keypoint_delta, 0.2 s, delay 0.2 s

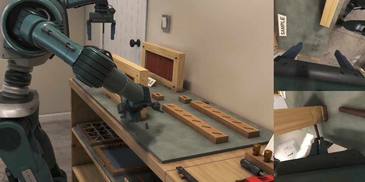R -34 442 1221, -29 58 76, 25 82 -52, 7. L -167 212 1682, 0 100 0, -88 0 -47, 110. Base. Camera 484, 1 27 96, 100 -4 0

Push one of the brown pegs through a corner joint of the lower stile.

R502500501502505496499495503 L500500500 B500500500
